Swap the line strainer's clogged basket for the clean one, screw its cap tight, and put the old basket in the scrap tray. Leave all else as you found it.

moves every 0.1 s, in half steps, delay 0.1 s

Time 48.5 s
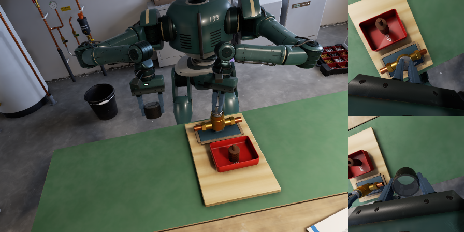C542 R462647414502596471400500495057e400613471 L519662426482592466412500547013e603629451

L499516502
hold
hold
L500508500503500499538
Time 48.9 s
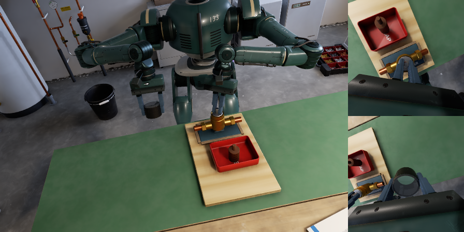C542 R462647414502596471400501495057e400613471 L519663426481592465412500547013e603629452

L500500500
L500498500
L500496500
L500482500
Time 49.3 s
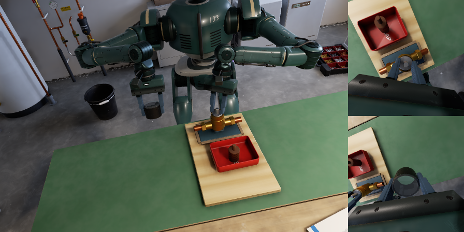C542 R462647414502596471400500495057e400613471 L519663426482592466412500547034e603629451

R502500501 L503466499
R512500502499496502500 L511442500500498500500
R525502507501490504500 L528426499501496498500
R549504513503482510500 L563436501501492496500
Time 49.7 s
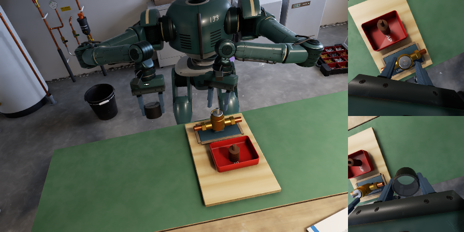C542 R463647414502596471400500495057e401613470 L520657426482592466412500547051e603626451

R569504516504476512500 L595460502502486494500
R585504517505470517500 L614478500502482494500
R588506520507468517500 L618484501502482494500
R590506521507466517500 L618486503503482492500
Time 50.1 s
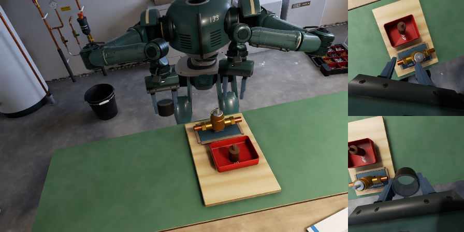C542 R474647417499596473402494481057e410611462 L534647427487593465408502540051e614621457

R588506520507468515500 L616486502503482492500
R588506520507466515500 L616486501502484494500
R588506520507466515500e587482469 L616486501500482494500
R588506520508468513500e591478475 L612486501501482492500
